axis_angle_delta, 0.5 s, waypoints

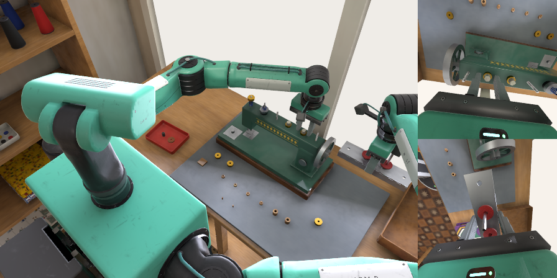R 637 -324 311, 0 0 -100, 100 1 0, 48. L 683 -85 241, 1 1 -100, -2 100 1, 30. Base. Camera -33 -382 1068, 44 47 -76, 68 -73 -6

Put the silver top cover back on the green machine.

right position: 0.1 0.8 0.0; rotation: -0.96 0.25 0.11 0.1; gripper: 3.8
left position: -0.5 0.6 2.2; rotation: 0.07 0.15 -0.99 0.5; gripper: 4.0
base: 0.0 0.0 0.0
